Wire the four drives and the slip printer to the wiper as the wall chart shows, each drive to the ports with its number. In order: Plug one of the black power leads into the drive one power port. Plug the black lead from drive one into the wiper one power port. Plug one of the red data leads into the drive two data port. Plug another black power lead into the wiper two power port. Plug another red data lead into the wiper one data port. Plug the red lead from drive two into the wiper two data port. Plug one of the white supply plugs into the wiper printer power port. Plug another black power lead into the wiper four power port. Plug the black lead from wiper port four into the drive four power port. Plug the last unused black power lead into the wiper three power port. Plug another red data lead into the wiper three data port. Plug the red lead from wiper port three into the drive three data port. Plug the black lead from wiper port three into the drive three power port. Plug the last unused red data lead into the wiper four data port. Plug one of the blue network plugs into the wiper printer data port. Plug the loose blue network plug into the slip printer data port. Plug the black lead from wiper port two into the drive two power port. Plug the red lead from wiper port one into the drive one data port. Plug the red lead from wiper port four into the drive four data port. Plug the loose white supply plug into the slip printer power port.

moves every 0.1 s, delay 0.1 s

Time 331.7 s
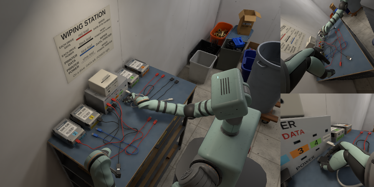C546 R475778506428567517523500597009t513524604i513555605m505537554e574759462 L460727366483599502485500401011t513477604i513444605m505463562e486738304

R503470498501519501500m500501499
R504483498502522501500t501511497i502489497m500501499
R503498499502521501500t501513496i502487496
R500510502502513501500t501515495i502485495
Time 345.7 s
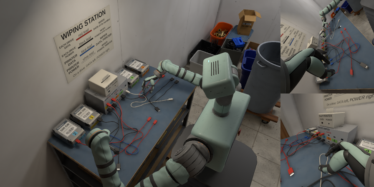C546 R512763505500569428400501501020t512517604i513562605m505536562e604749513 L457727389483599502486499401011t513477604i513444605m505463562e484738327

R507506489503466501500
R507507488502467501500
R507509487502469501500
R507510488502472501500
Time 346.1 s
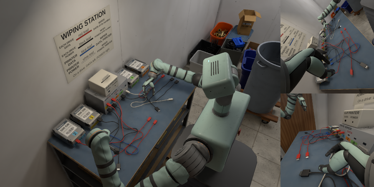C546 R515766501529571436409500459020t512517604i513562605m505536562e591744514 L457727389483599502486499401011t513477604i513444605m505463562e484738327

R506510491502477501500
R504509494502483501500
R502505497501491500500
hold
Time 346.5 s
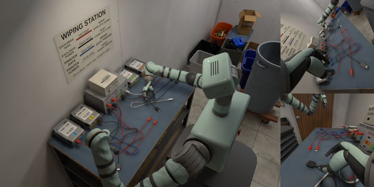C546 R517771499543573447423500437020t512517604i513562605m505536562e583741513 L457727389483599502485500401011t513477604i513444605m505463562e484738327

hold
hold
R507502493
R513506486
R516508482e517517495
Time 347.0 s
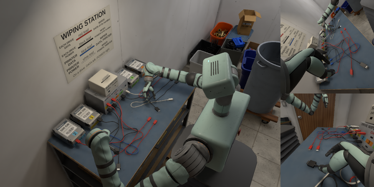C546 R519772497544573447423500436020t512517604i513562605m505536562e586744512 L457727389483599502485500401011t513477604i513444605m505463562e484738327

R517510482e516518493
R513514485
R509517490
R505515495
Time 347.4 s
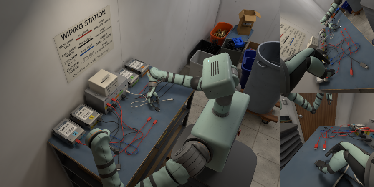C546 R525778490543573447423500437020t512517604i513562605m505536562e593751509 L457727389483599502486500401011t513477604i513444605m505463562e483738327

R502511498
R501506499
hold
hold
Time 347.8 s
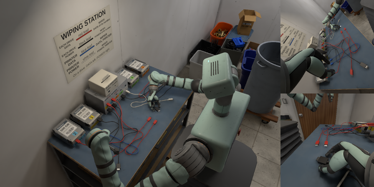C546 R525782489544573447423500437020t513516604i513562605m505536562e593752508 L457727389483599502485500401011t513477604i513444605m505463562e483738327

Rt500505500i500494500
Rt500508500i500492500
Rt500509499i501492499
Rt501516496i502483495m500500498
Rt502521493i503477492m500500497
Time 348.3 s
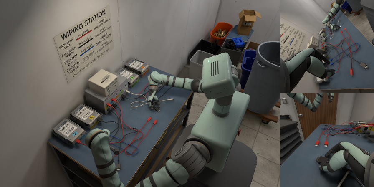C546 R525782489543573447423500437011t513523604i513557605m505536562e593752508 L457727389483599502486500401011t513477604i513444605m505463562e483738327

Ri502481493
Rt500513497i501489497m500500497
Rt500510497i502491498m500500497
Rt499508498i501494499
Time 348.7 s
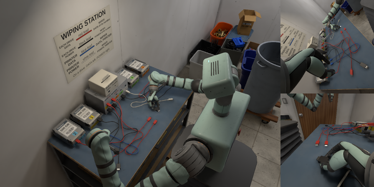C546 R525782489544573447423500437008t514525604i513554604m506536558e593752508 L457727389483599502485500401011t513477604i513444605m505463562e483738327

Rt500511497i502491498m500500497
Rt499507498i500493498
R501491500t500510497i501490497m500500498
R501476500t499507498i500493498m500500498
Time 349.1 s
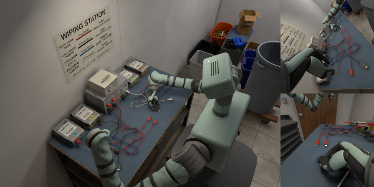C546 R525782489544573447423500437008t513525604i513555605m506537555e593752509 L457727389483599502485500401011t513477604i513444605m505463562e483738327

R502461502t500507498i501493498m500501498
R503450507t501509497i502491497
R505453513499506500500t501511497i502489497
R507467519499518500500t501514496i502487496e522492510
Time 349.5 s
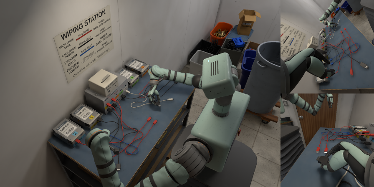C546 R526764491543573447422500438009t513525604i513554605m506537553e596743516 L457727389483599502485500401011t513477604i513444605m505463562e483738327

R509480520499526500500t502516495i502485495e533504503
R509488519498529500500t502517494i503483494
R508493517498531500500t502518494i503482493
R508495515499531500500t502519494i503480493
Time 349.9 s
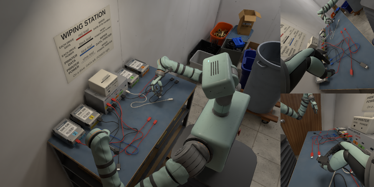C546 R528757499519572434404500473008t513526604i514554605m506538553e612745516 L457727389483599502485500401011t513477604i513444605m505463562e484738327

R508497514499530500500e535511489
R507498513499530500500e533512486
R507498512499531500500e532511486
R507499511499530501500e529510485
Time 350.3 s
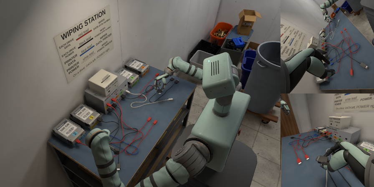C546 R530756505487572432402500520008t512525604i516554605m506538553e627750511 L457727389483599502485500401011t513477604i513444605m505463562e484738327

R507499510499530501500t504520493e525510483
R506499510500530501500e521510482
R505500510500531501500e515512482
R504500509500531500500e507516481
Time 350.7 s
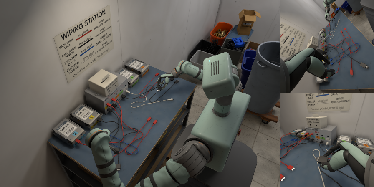C546 R532756511456571444421499562007t512525604i516554605m506538553e637754503 L457727389483599502485500401011t513477604i513444605m505463562e484738327

R503500509500530500500t505520493i500481492e499520479
R502501510500530501500e491522478
R501502510500531501500e484524476
R500502509500531500500e475525475
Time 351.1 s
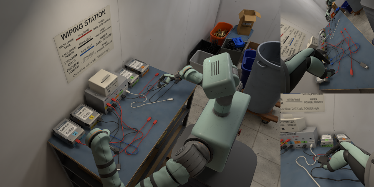C546 R532756516435570470458499591008t514525604i513554605m506538553e634763493 L457727389483599502485499401011t513477604i513444605m505463562e483738327

R499502509500531500500
R497503510500531500500
R495503510501531500500
R493504510501531500500
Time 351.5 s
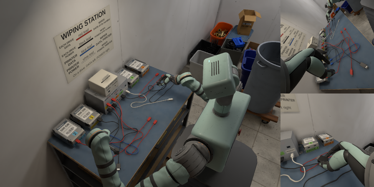C546 R531757523427568507510500600008t516525604i513553605m506537553e619773481 L457727389483599502486499401011t513477604i513444605m505463562e483738327

R490506511500531500500e452509477
R487507512500530499500e454502488
R478511516501523499500e460495503
R465517524501512499500t499520492i503482493e468489515
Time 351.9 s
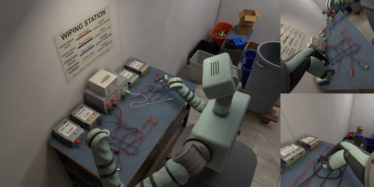C546 R527760529435568534547500588008t516525604i513553605m506537553e600774476 L457727389483599502486500401011t513477604i513444605m505463562e483738327

R458521529e471486519
R457522529e472484520
R462519525e475484519
R471514519e479485516
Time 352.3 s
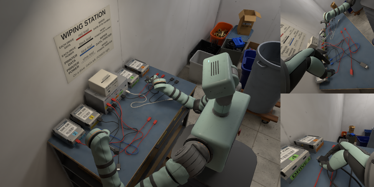C546 R507771543438568540553499585007t515526604i513554605m506537553e588768485 L457727389483599502486500401011t513477604i513444605m505463562e484738327

R482509512e486490511
R492503504e493495506
hold
R501499500t498513496i502487496
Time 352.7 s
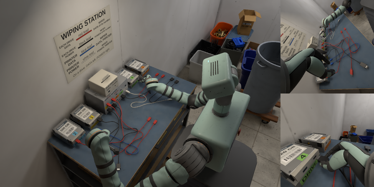C546 R502773546438568539553499585007t515526604i513554605m506537553e585765487 L457727389483599502485500401011t513477604i513444605m505463562e484738327

Rt497507498i501492498
R501499500
Rt499508498
hold
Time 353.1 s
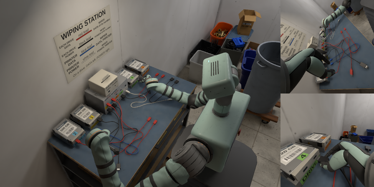C546 R502774546438568539552499585009t513525604i513555605m506537553e585765488 L457727389483599502486500401011t513477604i513444605m505463562e483738327

hold
R500499502502494500500
R498499503503489500500
R498499504502491500500t501510497i502491497
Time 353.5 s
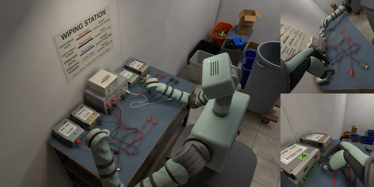C546 R501774547436568537547497588009t513524604i513554605m506537553e588765490 L457727389483599502485500401011t513477604i513444605m505463562e483738327

R498498504501495500500
R498498503500499500500t501509498i502492498
R500499502500501500500i501492498
R501499501500504500500
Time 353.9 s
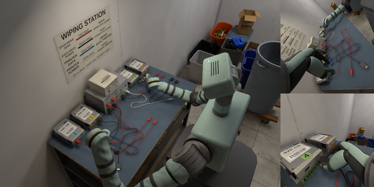C546 R500774548434567534542496591009t513525604i513555605m506537553e588764492 L457727389483599502486500401011t513477604i513444605m505463562e483738327

R501499501500506500500
R500499500500508501500
R499499500500509501500
R498498499500508500500t501511497i501489497
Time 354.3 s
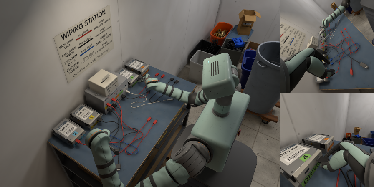C546 R500774549438567541552496585009t512525604i513555605m506537553e583764489 L457727389483599502486500401011t513477604i513444605m505463562e483738327

R497499498500507500500t503513496i502487496
R497499499500504500500t503515495i502485495
Rt504517494i503483494
R500499501t503518493i503481493
